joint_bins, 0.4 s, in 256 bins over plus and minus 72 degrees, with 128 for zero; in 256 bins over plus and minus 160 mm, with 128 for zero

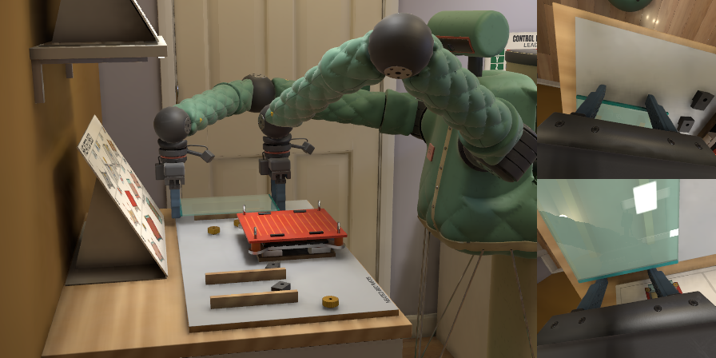R joints 100 12 -97 76 -80 87 -117, 868 116 31, 1 0 -100, -1 100 0, 70. L joints -51 143 54 124 111 -66 74, 612 113 31, -1 0 -100, -1 100 0, 70. Torso joints 486. Base. Camera 872 1803 501, -13 -96 -23, -99 14 -1

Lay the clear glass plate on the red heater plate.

131 125 130 126 130 131 130 161 134 123 129 130 132 123 124 162 128 128 128 128
